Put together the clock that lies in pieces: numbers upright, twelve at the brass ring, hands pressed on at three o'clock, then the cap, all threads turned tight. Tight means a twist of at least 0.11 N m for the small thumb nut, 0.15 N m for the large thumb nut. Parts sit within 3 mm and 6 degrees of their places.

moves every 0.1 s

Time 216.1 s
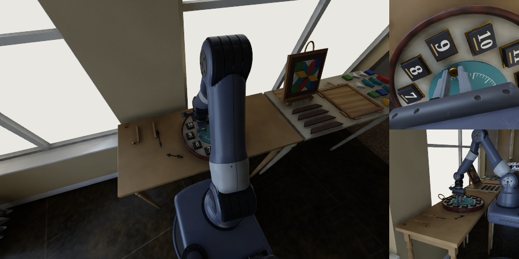C554 R510674369501600500493500600018e518543326

R499500498499560500500
R499500499499560501500
R499500499499560501500
R500500499500555500500
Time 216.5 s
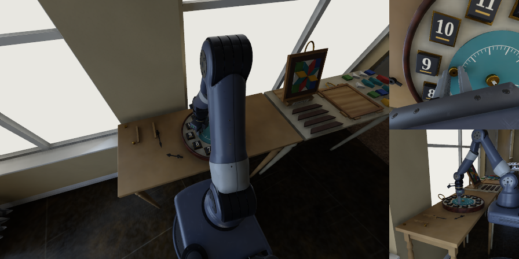C554 R510674369500600500573500568018e518543326

R500500499500535500500
R500500500500513500500
hold
hold
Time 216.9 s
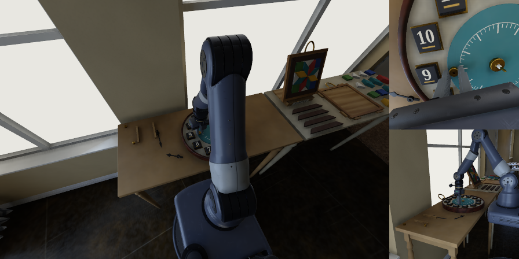C554 R510674369500600500591500541018e518543326

hold
hold
R500500500500499500510
R500500500500499500509
R500500499500500500500
